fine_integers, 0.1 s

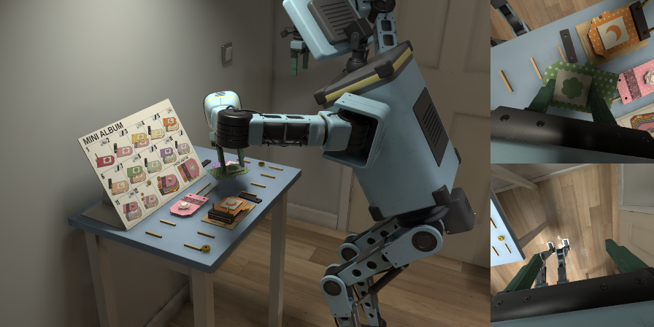R 439 -305 286, 0 0 -100, 0 -100 0, 110. L 454 248 90, -26 19 -94, 60 80 0, 57. Base. Camera -253 1552 813, 41 -80 -44, -89 -45 0
43862,-30498,28622,-31407,0,-4,11000,45441,24778,9002,-8844,-26785,-1469,5670,0,0,0

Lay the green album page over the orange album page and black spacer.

43867,-30494,28629,-31417,1,-4,11000,43153,28179,9002,-4772,-27708,-783,4691,-6,-23,2
